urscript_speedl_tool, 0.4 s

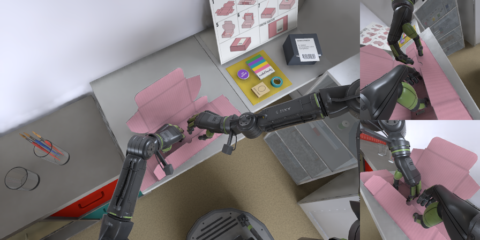R 42 848 293, -32 94 -9, -81 -22 54, 26, tips 15 28 124, 21 69 125, 4 69 125, -12 70 122, -28 72 109. L -48 885 265, -3 100 3, -74 0 -67, 50, tips 15 -15 124, 21 -81 125, 4 -79 125, -12 -80 121, -28 -82 109. Base. Camera 903, -2 92 38, 100 2 0

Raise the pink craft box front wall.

speedl(in_tool([0.036, -0.081, -0.023, -0.17, -0.18, 0.19]), a=5) # right
rq_move(194) # right
set_thumb([-0.001, -0.007, 0.000]) # right
set_index([0.000, 0.000, 0.000]) # right
set_middle([0.000, 0.000, 0.000]) # right
set_ring([0.000, 0.000, 0.000]) # right
set_little([0.000, 0.000, 0.000]) # right
speedl(in_tool([0.000, -0.001, 0.000, 0.00, 0.00, 0.00]), a=5) # left
rq_move(107) # left
set_thumb([0.000, 0.000, 0.000]) # left
set_index([-0.003, 0.006, 0.002]) # left
set_middle([0.000, 0.000, 0.000]) # left
set_ring([0.000, 0.000, 0.000]) # left
set_little([0.000, 0.000, 0.000]) # left
set_base([0.000, 0.000, 0.000])
